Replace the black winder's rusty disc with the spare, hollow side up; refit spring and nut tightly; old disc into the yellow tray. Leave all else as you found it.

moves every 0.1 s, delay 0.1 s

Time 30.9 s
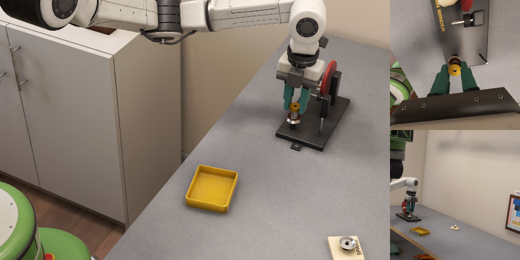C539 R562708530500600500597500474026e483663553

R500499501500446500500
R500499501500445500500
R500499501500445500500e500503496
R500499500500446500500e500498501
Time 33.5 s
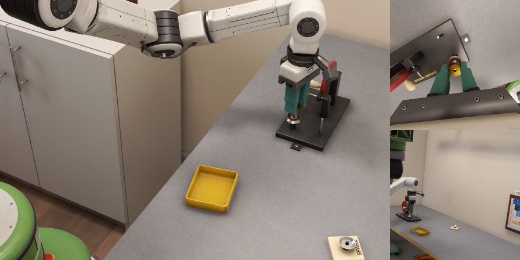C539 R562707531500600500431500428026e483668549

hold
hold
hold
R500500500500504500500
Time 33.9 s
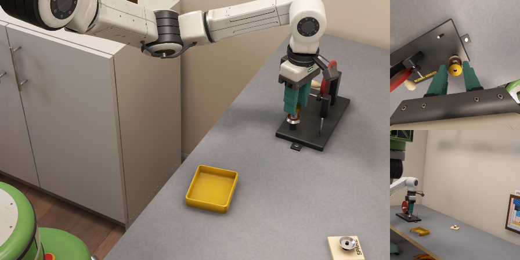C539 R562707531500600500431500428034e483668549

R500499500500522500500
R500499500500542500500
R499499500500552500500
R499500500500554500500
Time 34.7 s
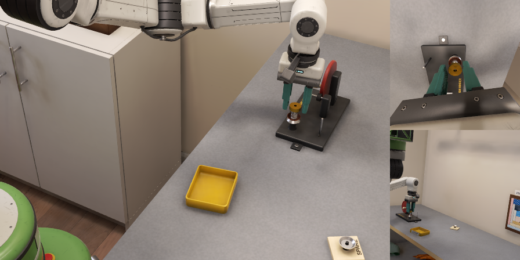C539 R562707531500600501413500549034e483658556

R500499500499555500500e500495503
R500500500500555500500e500500500
R500500499500554500500e500502499
R500499500500554500500e500501500
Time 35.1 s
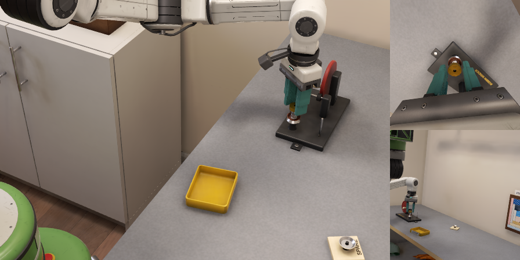C539 R562707531500600500475500597034e483657557

R500499500500555500500e500499501
R500499500500555500500e500500500
R500499500500554500500e500499500
R500500500500554500500e499502499
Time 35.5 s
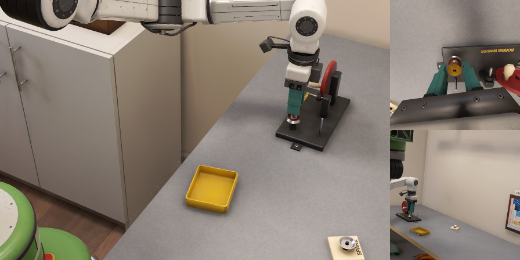C539 R562707531500600500553500585034e483657557

R500500500500555500500
R499500499500555500500e500501500
R500499500500554500500
R500500500500554500500e499503498
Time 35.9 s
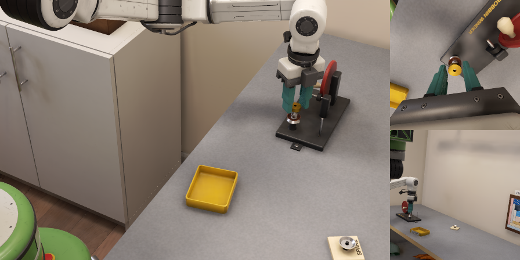C539 R562707530500600500598500521034e484656557

R500499501500555500500
R499501499500555500500e499502499
R500499501500554500500e499502500
R499500500500554500500e499504499
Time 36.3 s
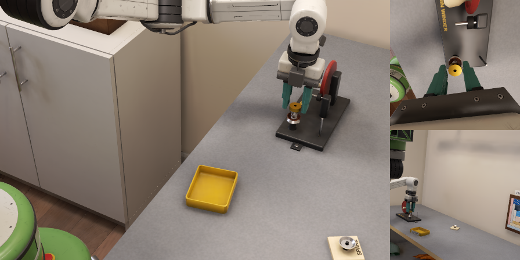C539 R562707531500600500583500444034e483657557

R500499500500555500500e500500500
R500499500499551500500
R500500500500532500500
R500500500500512500500
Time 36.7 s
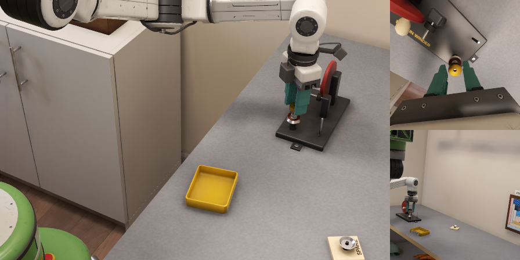C539 R562707531500600500530500404034e484655558

hold
R500499500
R500499500500499500465
hold
hold
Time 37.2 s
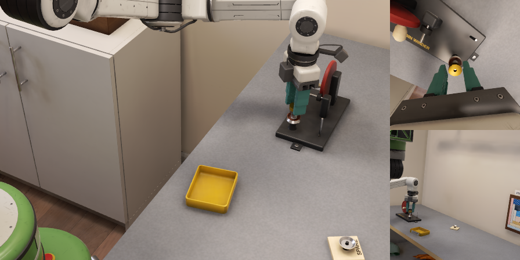C539 R562707530500600500528500404034e484655557

hold
hold
hold
hold
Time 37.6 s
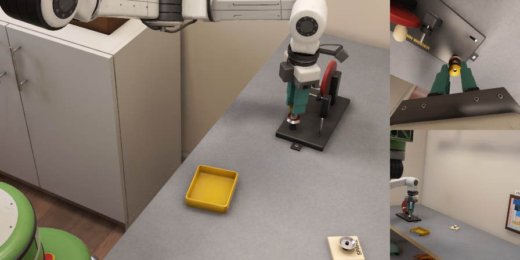C539 R562707530500600500528500404025e484655557

hold
R499500500500497500500
R499500500500478500500
R499499500500457500500e498512494
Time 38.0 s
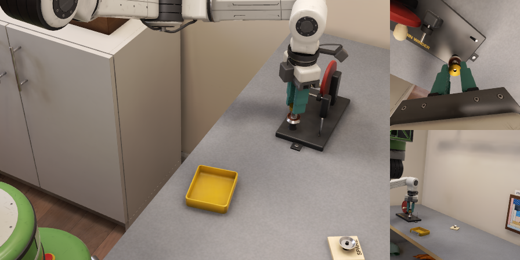C539 R562707531500600500548500412025e484656557

R499499500500447500500
R500499500500446500500
R500498500500446500500e499513492
R500498500500445500500
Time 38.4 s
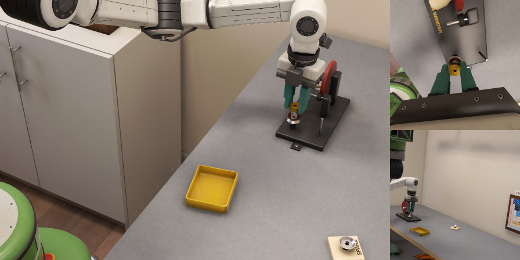C539 R562707531500600500593500464025e483661554

R500498500500445500500
R500497500500446500500e500512489
R500497500500446500500e500508492
R500497500500445500500
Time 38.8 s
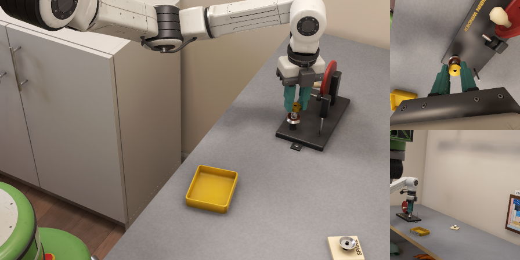C539 R562707531500600500591500542025e483666550

R500497500500445500500e501498501
R500497500500446500500
R500497500500446500500e502498501
R500497500500445500500e502498501
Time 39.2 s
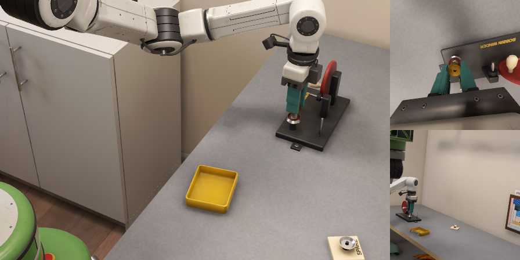C539 R562707531500600500532500595025e483667550

R500497500500445500500e502497501
R500497500500445500500e502497501
R500496500500446500500
R500496500500446500500e502498501
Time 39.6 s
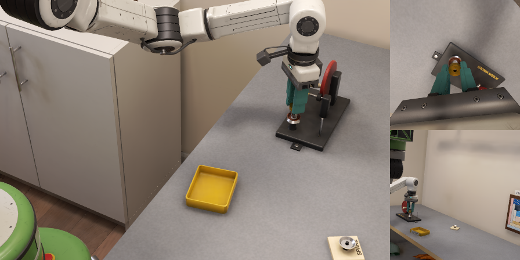C539 R562707530500600500454500589025e483667550

R500496500500445500500e502498501
R500496501500445500500e502497501
R500496501500445500500e501499500
R500496501500446500500e501498501
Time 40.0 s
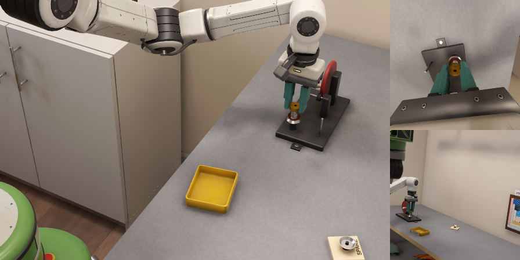C539 R562707530500600500404500528025e483667550

R500496500500446500500e501497502
R500496500500445500500e501498501
R500500500500445500500e500499501
R500501500500449500500
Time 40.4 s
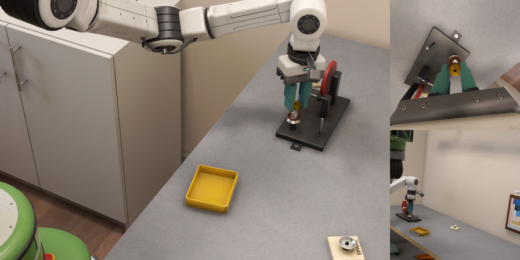C539 R562706531500600500418500442025e483666550

R499500500500468500500
R499500500500488500500
hold
R500500500
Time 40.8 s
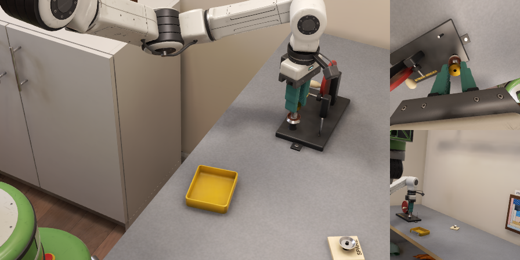C539 R562706531500600500431500428025e483667549

R500499500
R500496500
R498492499
R492489492500501500500
R484488484500502500500
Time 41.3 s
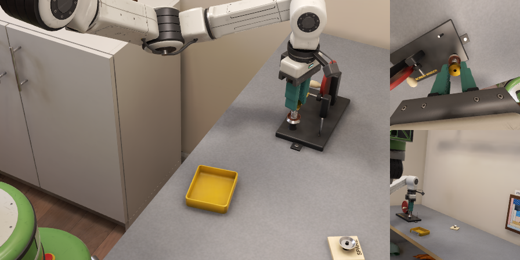C539 R560703529500600500430500428025e483667550

R474493475500504500500e487506505
R467502469500506500500e483508506
R469520471500507501500e480515500
R476535477499506501500
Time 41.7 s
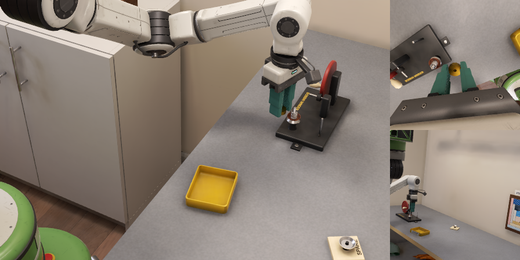C539 R548705518501600501425501434025e476671551

R486542486499505501500
R493541494500504500500
R498533498500503500500
R499523500
